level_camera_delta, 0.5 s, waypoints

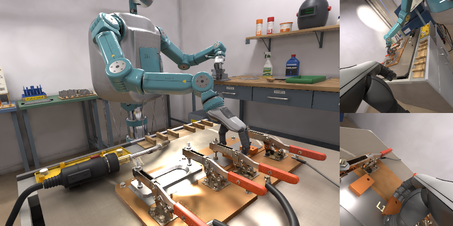R 172 275 580, 0 100 0, 61 0 -79, 41, tips 15 18 124, 21 74 125, 4 75 125. L 286 115 1279, -3 98 -17, 16 18 97, 96, tips 15 12 123, 21 -106 124, 4 -106 125. Base. Camera 1119, -1 24 97, 100 6 0

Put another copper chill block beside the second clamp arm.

R501508500500500500485t503527493i499482496m500490497 L500500500 B500500500
